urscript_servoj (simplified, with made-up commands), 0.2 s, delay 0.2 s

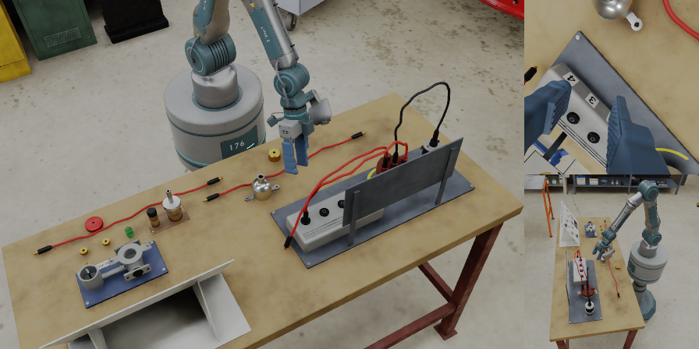R joints -7 14 132 -23 19 4, 485 20 139, 30 -9 -95, -37 91 -21, 45. Torso joints 195. Base. Camera 1316 -593 1212, -59 34 -73, 55 83 -6
servoj([-0.1140, 0.2504, 2.2966, -0.4060, 0.3284, 0.0689])
rq_move(129)
set_torso([0.195])
set_base([0.000, 0.000, 0.0000])

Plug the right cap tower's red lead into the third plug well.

servoj([0.1565, 0.2573, 2.2990, -0.0877, 0.3704, -0.6273])
set_base([0.000, 0.000, 0.0001])
